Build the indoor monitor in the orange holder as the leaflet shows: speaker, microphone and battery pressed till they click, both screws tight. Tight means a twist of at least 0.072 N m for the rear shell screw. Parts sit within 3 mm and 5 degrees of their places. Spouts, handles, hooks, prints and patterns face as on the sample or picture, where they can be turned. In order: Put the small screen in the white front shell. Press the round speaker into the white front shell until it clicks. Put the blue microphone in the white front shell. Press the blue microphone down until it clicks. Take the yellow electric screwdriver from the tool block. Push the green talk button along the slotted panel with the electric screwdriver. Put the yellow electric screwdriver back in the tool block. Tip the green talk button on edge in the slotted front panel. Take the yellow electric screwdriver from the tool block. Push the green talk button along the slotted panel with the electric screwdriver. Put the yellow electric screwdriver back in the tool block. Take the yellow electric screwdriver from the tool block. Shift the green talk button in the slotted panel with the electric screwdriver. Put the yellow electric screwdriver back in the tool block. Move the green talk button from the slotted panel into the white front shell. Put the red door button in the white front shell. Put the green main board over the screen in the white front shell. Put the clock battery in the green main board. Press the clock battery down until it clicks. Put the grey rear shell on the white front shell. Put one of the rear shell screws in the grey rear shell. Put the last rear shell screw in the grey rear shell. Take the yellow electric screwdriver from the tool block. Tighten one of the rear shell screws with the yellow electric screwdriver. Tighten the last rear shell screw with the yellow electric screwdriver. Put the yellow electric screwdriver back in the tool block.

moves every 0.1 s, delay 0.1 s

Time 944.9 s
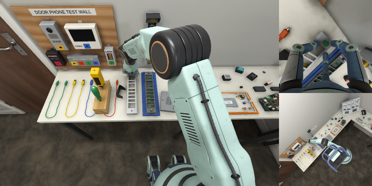C558 R488656386501596529595490530035t500475647i522513647m478513646e520545305

R499494502495490497500
R499497502493486496500
R499499502492484497500
R499499502492484497500
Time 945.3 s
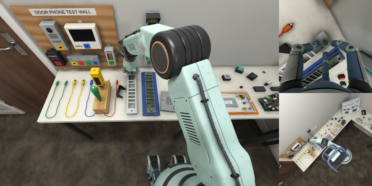C558 R487654386501598521588489546034t500475647i522513647m478513646e520548307

R499498503492484498500
R499498502492483498500
R500498502492483499500
R499499502493484498500
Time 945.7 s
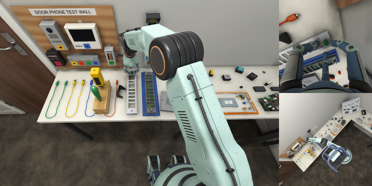C558 R487653387500600509573494568034t500475647i522513647m478513646e520554310

R499499502498485496500
R498499501503486495500
R499500499508489493500
R500500499512492491500
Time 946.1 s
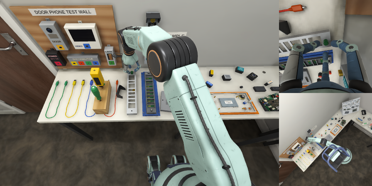C559 R487653387503600507558492581034t500475647i522513647m478513646e519556310

R499499499513494492500
R498500499510496494500
R499500499505498496500
hold
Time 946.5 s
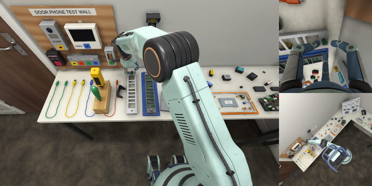C558 R487653387514596525547472584034t500475647i522513647m478513646e516550306

R501500500501500500500
hold
R500500500
hold
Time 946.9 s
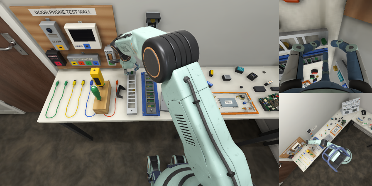C558 R487653387514596526547470583034t500475647i522513647m478513646e516550305

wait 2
R500504501t500503499i497498499m502499499
R500508501t500506498i493496497m506496498
R500510501t500502499i498499499m501499499
R500511501t500503499i496498499m504498499
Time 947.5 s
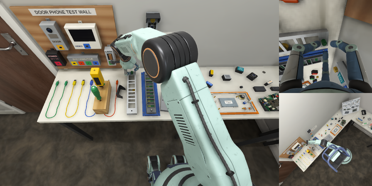C558 R487654388514596526547471583029t500478646i519511646m480511646e515551306

R500510500t500499501i501501501m499501501
R500508500t500503499i497498499m504498499
R500505500t500498501i502501501m498501501
hold
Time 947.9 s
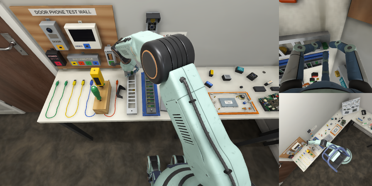C558 R487659388514596526547471583023t500480645i517510645m483510645e515553307

R500500500
Rt500502501i498499501m502499501
Rt500503501
Rt500503500i496498500m503498500
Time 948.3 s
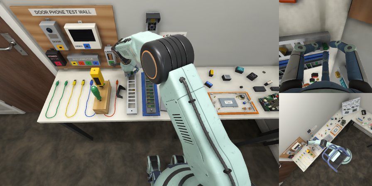C558 R487659388514596526547471583025t500480646i518510646m481511646e515553307

Rt500504500i496498500m504498500
Rt500504500i496498500m504498500
Rt500504500i496498500m504498500
Rt500504500i496497500m504497500
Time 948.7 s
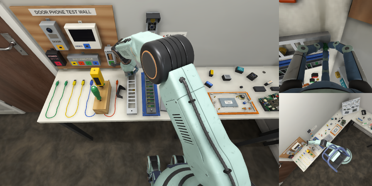C558 R487659388514596526547471583015t500485647i514508647m485508647e515553307

Rt500501499i497498498m503498498
Rt500504498i493496496m507496496
Rt500505497
hold
